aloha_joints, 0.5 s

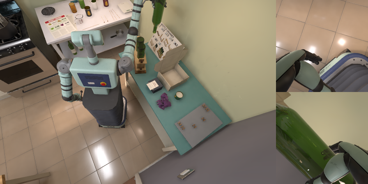R joints 99 27 23 55 -75 -125 -16, 390 -458 1459, -96 -29 -3, 29 -96 1, 69, tips 14 -1 105, 18 85 105, 4 77 106. L joints -29 13 -4 63 64 -35 59, 33 268 468, 14 -77 -62, -1 -63 78, 81, tips 13 10 103, 18 -89 104, 3 -90 105. Torso joints 254. Base. Camera -573 -309 2036, 43 -2 -90, 3 -100 4
[-0.502, 0.222, -0.078, 1.092, 1.118, -0.606, 1.026, 1.00, 0.013, 0.010, 0.103, 0.018, -0.089, 0.104, 0.003, -0.090, 0.105, 1.736, 0.469, 0.403, 0.962, -1.315, -2.174, -0.279, 0.86, 0.014, -0.001, 0.105, 0.018, 0.085, 0.105, 0.004, 0.077, 0.106, 0.254, 0.000, 0.000, 0.000]

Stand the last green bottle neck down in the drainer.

[-0.507, 0.220, -0.079, 1.096, 1.117, -0.599, 1.020, 1.00, 0.013, 0.010, 0.103, 0.018, -0.089, 0.104, 0.003, -0.089, 0.105, 1.730, 0.477, 0.398, 0.986, -1.313, -2.161, -0.297, 0.67, 0.014, 0.035, 0.103, 0.016, 0.066, 0.108, 0.004, 0.063, 0.105, 0.254, 0.037, 0.046, 0.177]
